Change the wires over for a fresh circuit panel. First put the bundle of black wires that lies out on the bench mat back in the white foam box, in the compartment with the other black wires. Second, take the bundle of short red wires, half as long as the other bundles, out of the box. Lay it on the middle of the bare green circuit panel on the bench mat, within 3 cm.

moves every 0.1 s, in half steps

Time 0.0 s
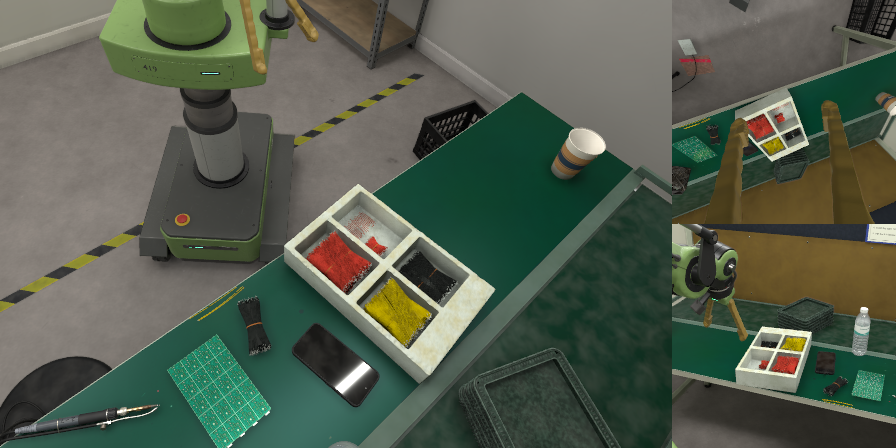C557 R491617413540590482574480564096e401498537

R500498503500500500460
R500500497499498502460
R498506486497496500460
R496514468491484506460
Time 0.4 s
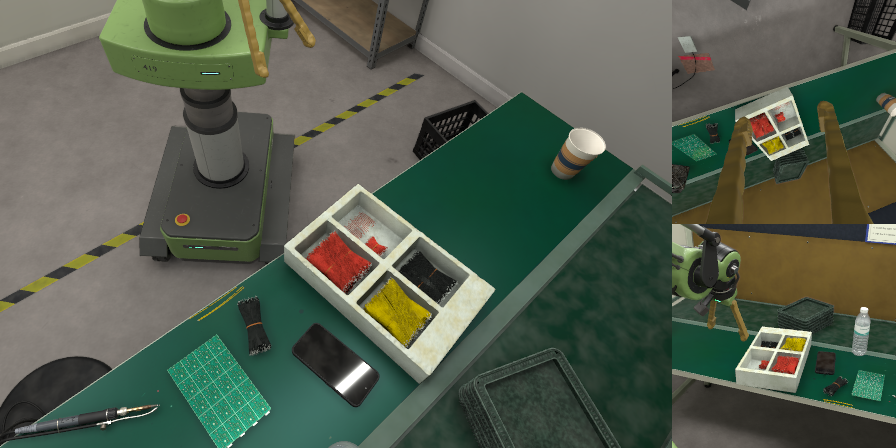C557 R491618410540590482573481566083e403497535

R494522451483464513466
R491528434476448520500
R488534425472440522500
R487538419471436523500
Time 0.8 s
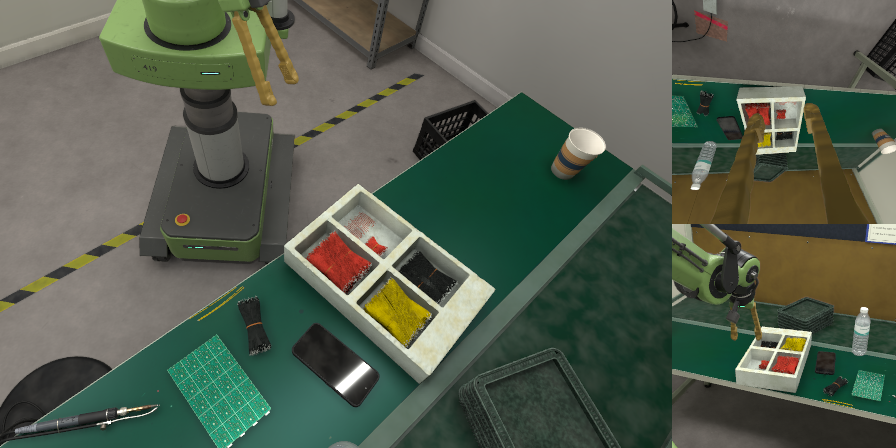C557 R489625396536591480544502590053e414491520

R488538417470434525500
R487538419471432526500
R486538421473432527500
R487540419473432527500
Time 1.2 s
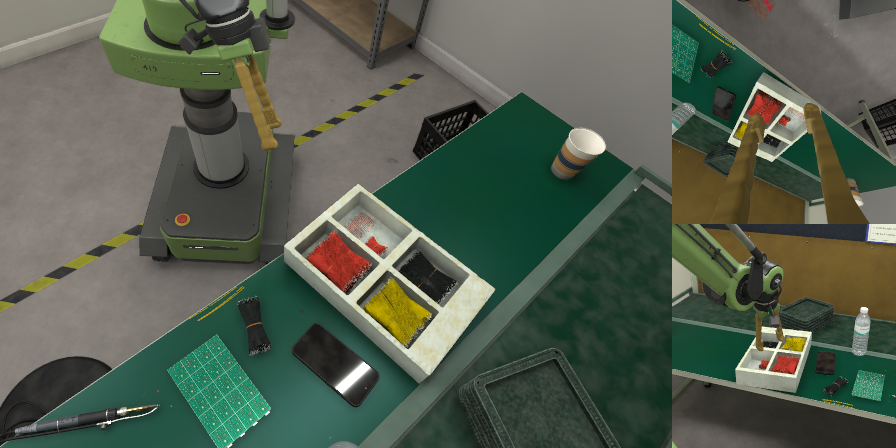C557 R486634378530593478494525597053e425488498

R489540420474432528500
R491542421477432528500
R489544420477432528500
R489544420477432528500
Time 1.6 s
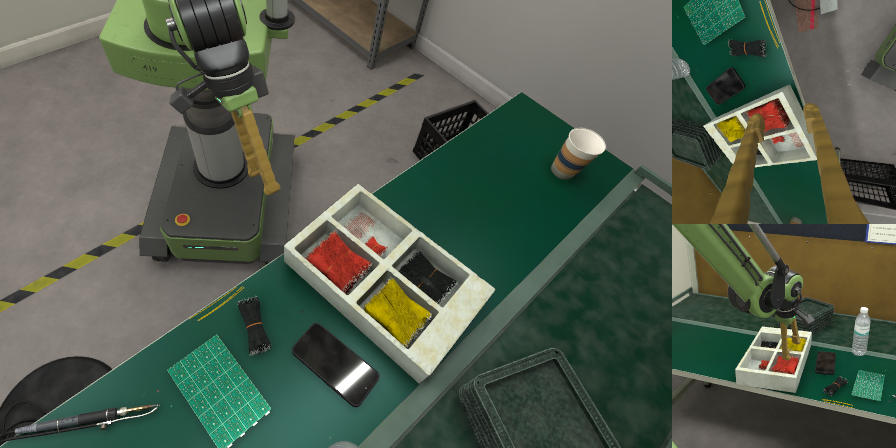C557 R484643361524594475445534576053e433490477

R489542423479430529500
R491546421482430529500
R489548423482432529500
R493550425483432530500
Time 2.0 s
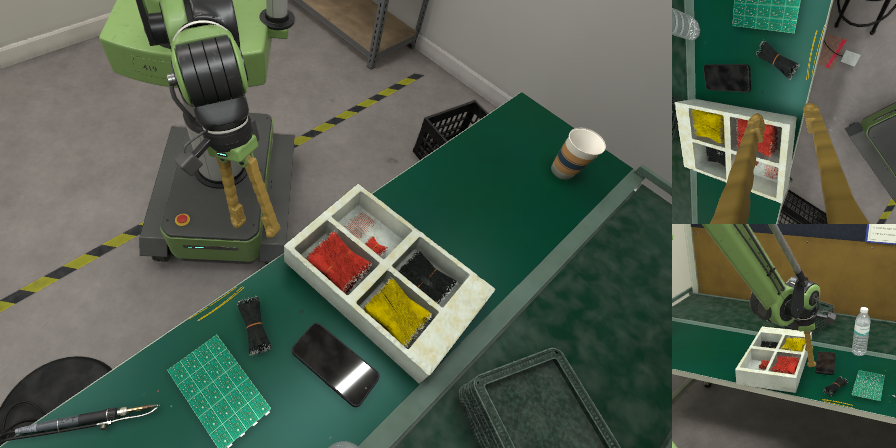C557 R482654345518594472410527534053e439495458

R493552428482430531500
R493554428485430531500
R492558432486432532500
R496560440489440529500
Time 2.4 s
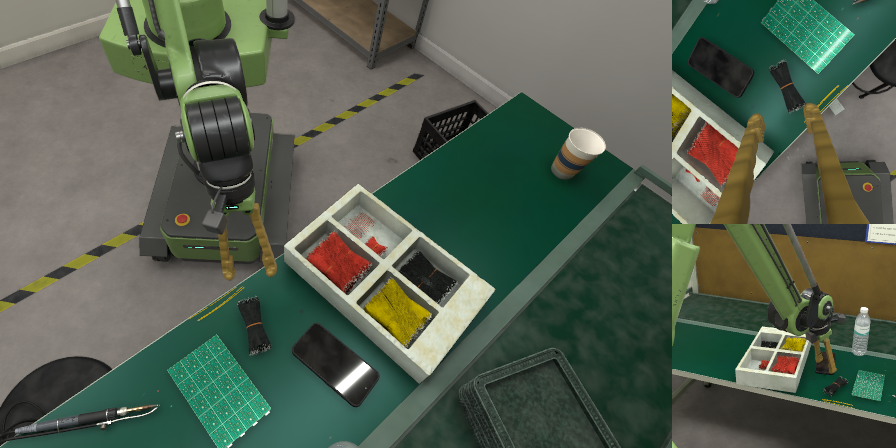C557 R481666330511595470402507484053e444503440

R500560453491452523500
R501548468495470514500
R501536481498486506500
R500518493
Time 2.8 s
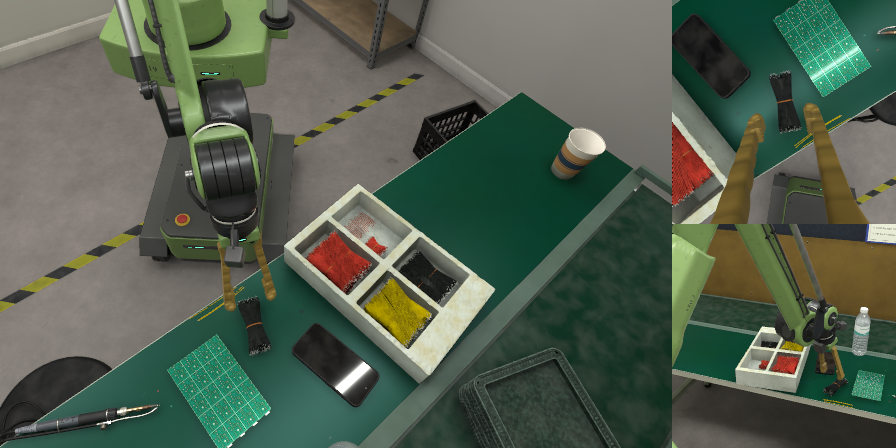C557 R481676323509595469406498466053e448511428

hold
hold
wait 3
R500496503
hold
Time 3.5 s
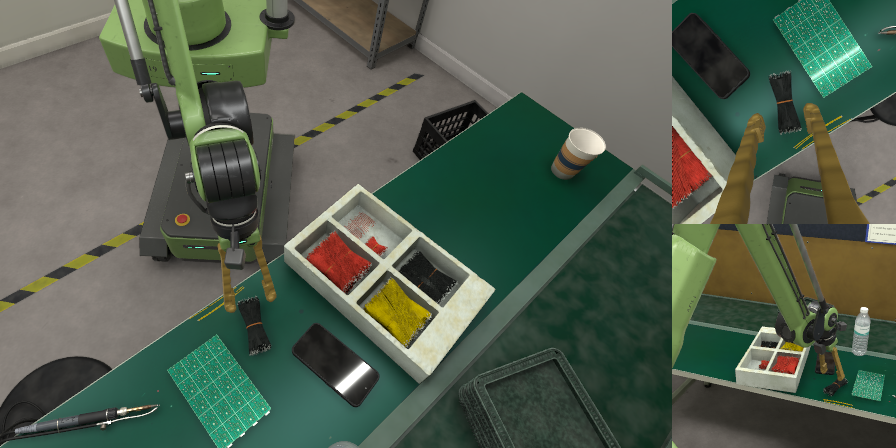C557 R481676323509595469406498466053e448511427

R502496501
R502496501
hold
R499500502
R500508497
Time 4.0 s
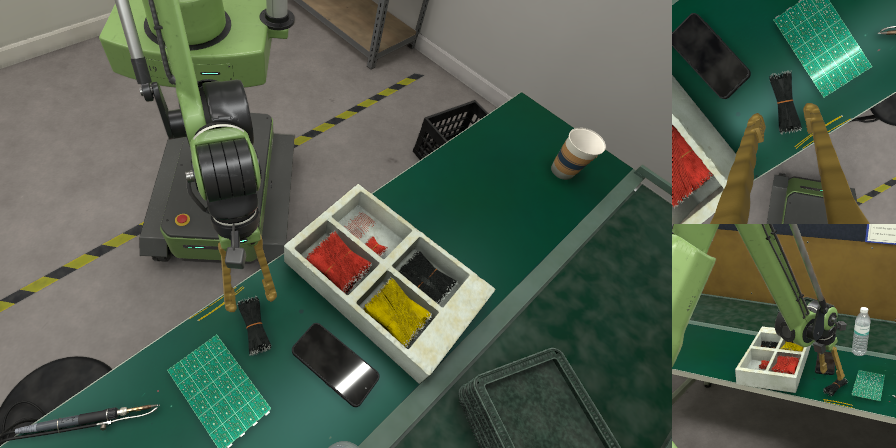C557 R481676323509595469406498466053e449511427

R501520491
R503536485
R503548482
R503550482
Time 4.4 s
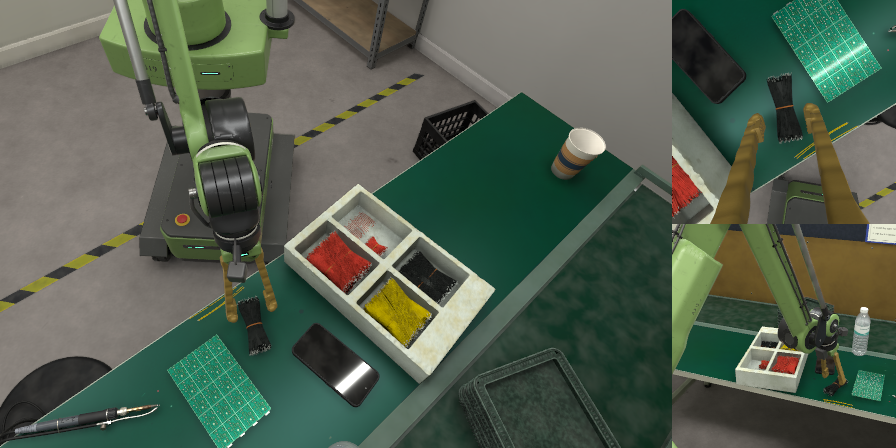C557 R482683320509595469406498466053e450517421

R505542486
R504532491
R502522494
hold
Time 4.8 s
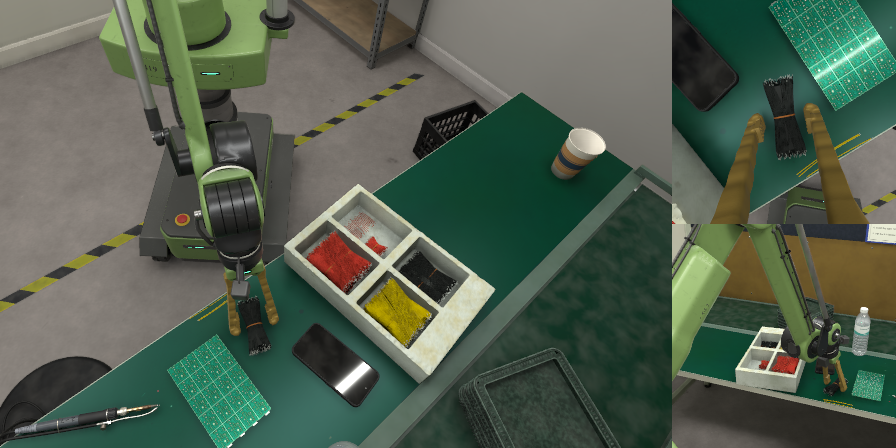C557 R482691318509595469406498466053e452522414

R500500500
R502496501500500500471
R502498501
hold
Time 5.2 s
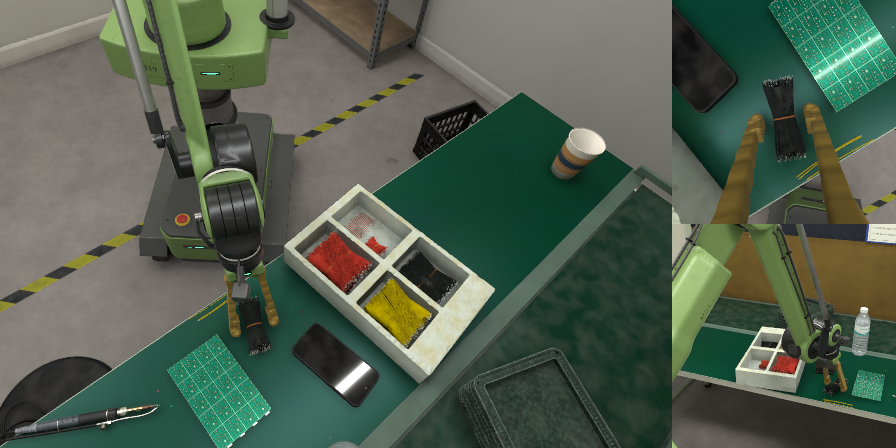C557 R483691317509595469406498466051e452523414

hold
hold
hold
hold
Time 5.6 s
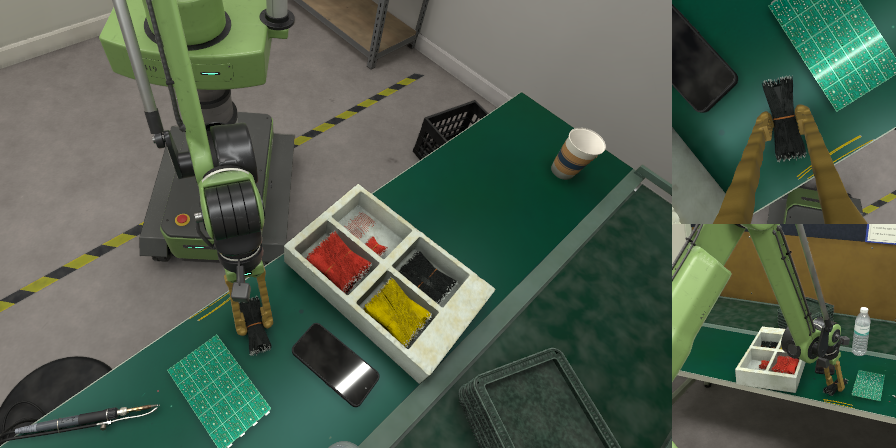C557 R483691318509595469406498466030e452523414

hold
hold
R500492500
R500482500
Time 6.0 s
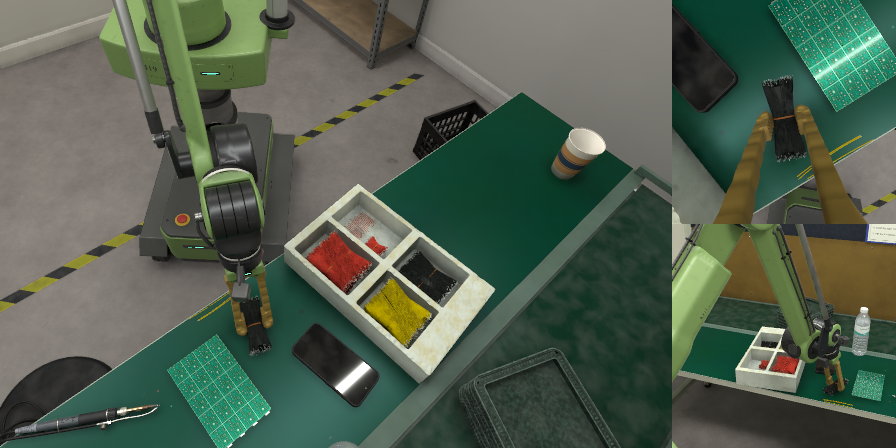C557 R483691317509595469406498466030e452522414

R500462503
R500444503
R500432503
R499428502
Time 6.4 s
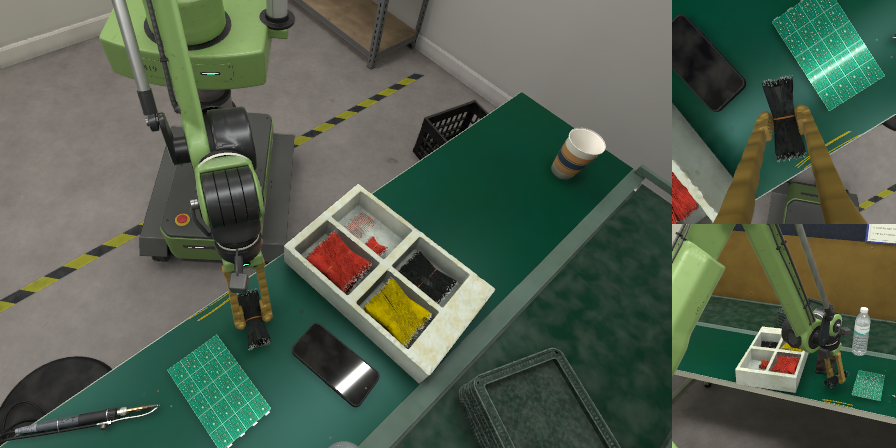C557 R483681317509595469406498466030e450516421

R499438502
R500454500
R502474501
R500488503
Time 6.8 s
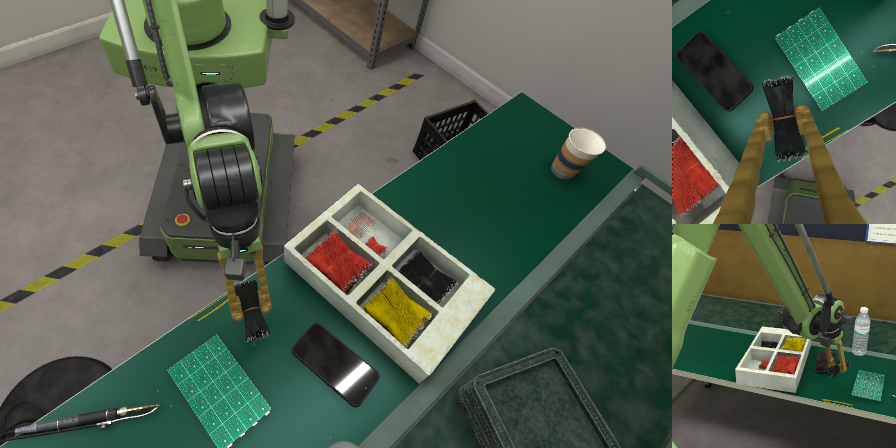C557 R482672318509595469406498466030e448511427

hold
hold
R502496501
R511494505
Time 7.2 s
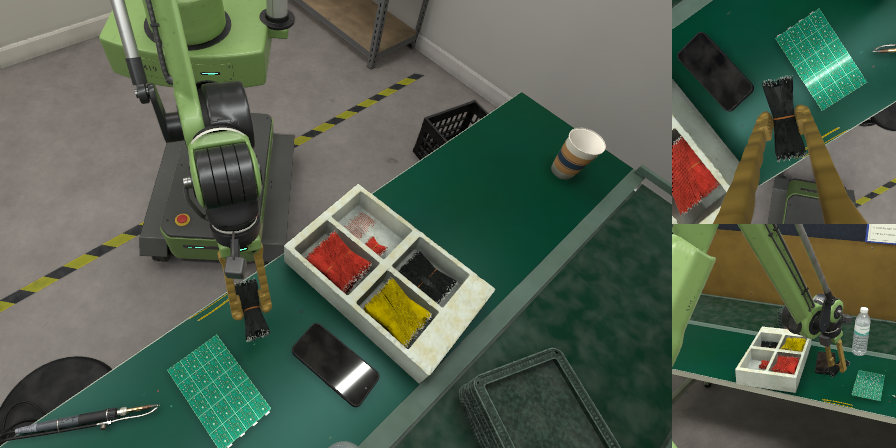C557 R483672317509595469406498466030e448511428

R523492509500498500500
R541486515499494502500
R560482519500488500500
R582480527500484500500
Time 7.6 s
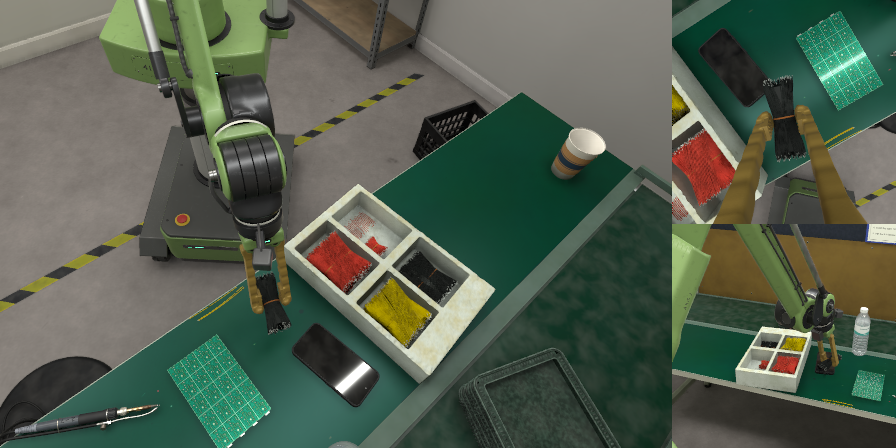C557 R493669321510595469408497460030e451510430

R594482531500482500500
R601484534500482500500
R603486535501482498500
R603490535501480498500
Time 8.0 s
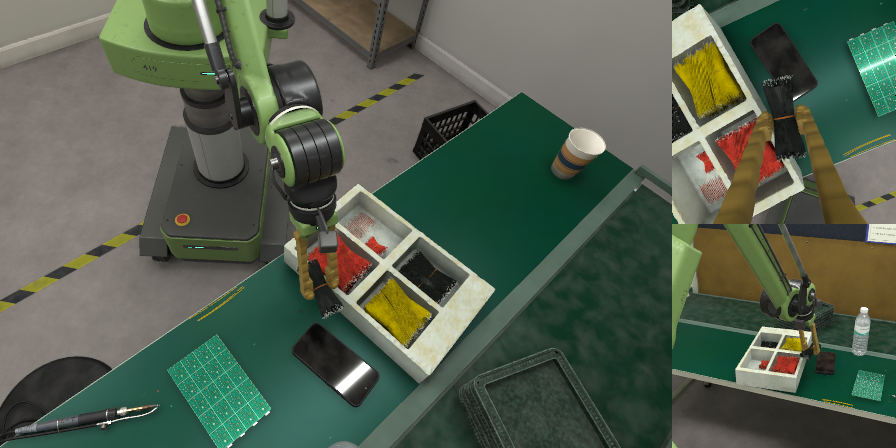C557 R513667328514595471414497449030e458510434

R601494534501480498500
R601496534500482497500
R601498534500482497500
R604500534500480497500
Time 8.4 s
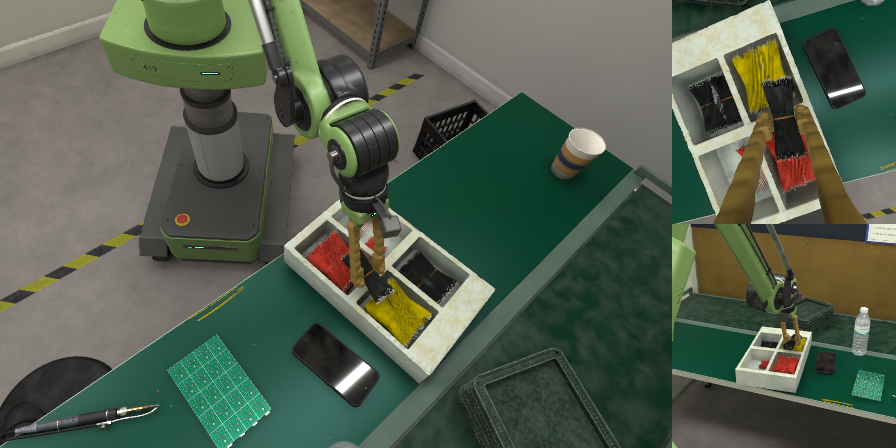C557 R535667334518595473422497438030e466511436

R604502534501480498500
R600504533500482500500
R597508533498482499500
R586514528500486497500
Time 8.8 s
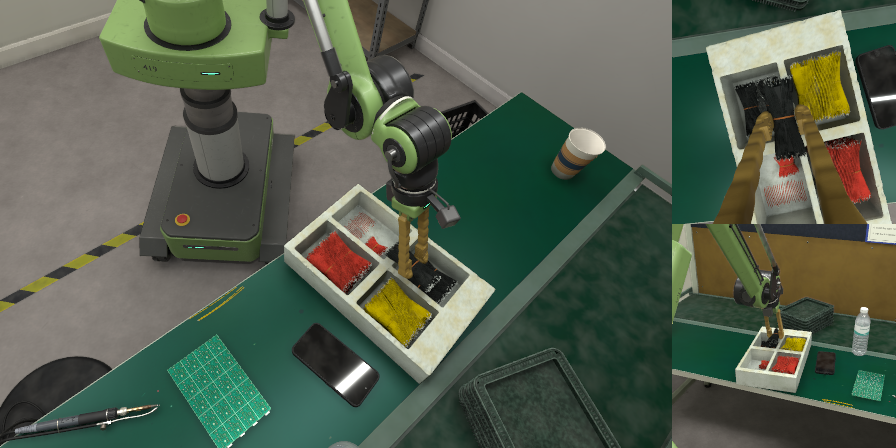C557 R556669341521595476431497428030e475515437

R570518523500490497500
R547518517
R529514511
R512504507
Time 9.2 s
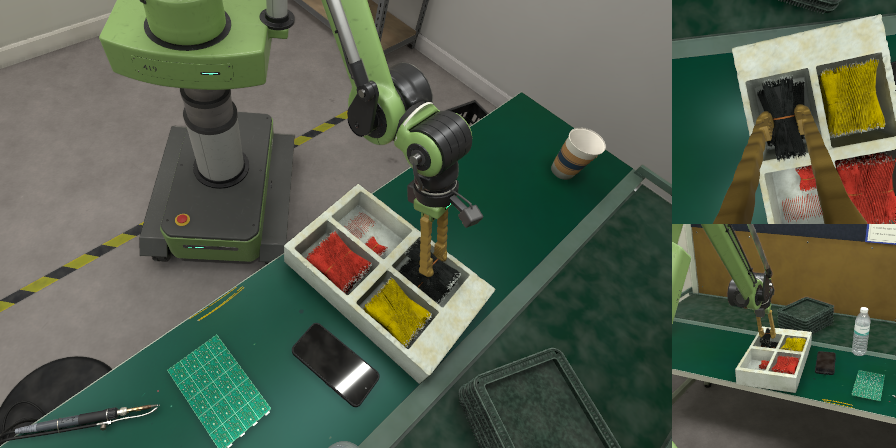C557 R564672344523594476433497426030e481519436

hold
hold
hold
R498510503
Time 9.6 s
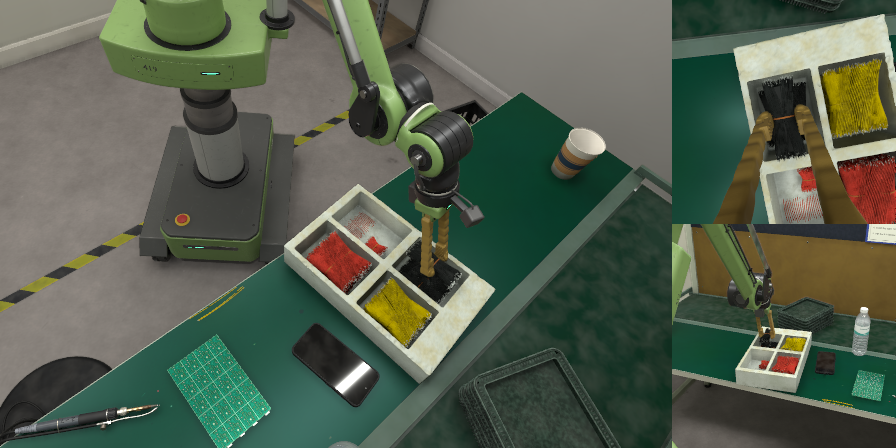C557 R565673344523594476433498426030e482519436

R496524502
R497536500
R499540502
R500534503
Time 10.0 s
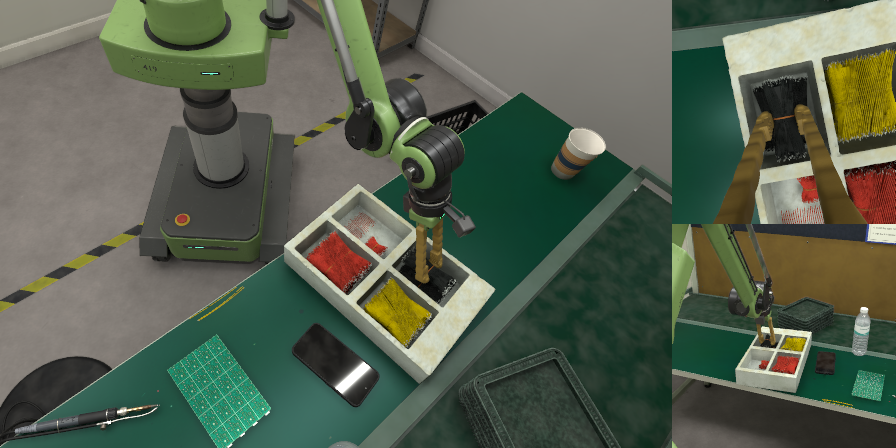C557 R564681344523594476433498426030e484523433

R499524502500500500512
R499510502
hold
hold
